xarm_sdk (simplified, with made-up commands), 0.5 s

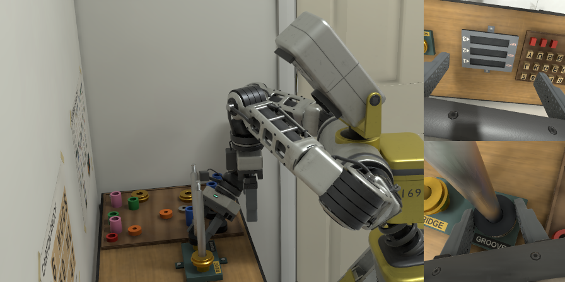R 426 -97 58, 59 41 -69, 57 -82 0, 51. L 305 245 322, 0 0 -100, 0 100 0, 110. Base. Camera 363 1465 945, 1 -93 -37, -100 1 -5
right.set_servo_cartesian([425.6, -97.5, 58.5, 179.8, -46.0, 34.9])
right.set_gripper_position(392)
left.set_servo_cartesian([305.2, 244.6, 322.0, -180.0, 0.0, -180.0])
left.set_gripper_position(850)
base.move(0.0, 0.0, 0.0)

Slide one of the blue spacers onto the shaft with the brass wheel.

right.set_servo_cartesian([422.9, -99.5, 61.2, 179.8, -45.2, 34.9])
right.set_gripper_position(477)
left.set_servo_cartesian([305.1, 244.7, 322.0, -180.0, 0.0, -180.0])
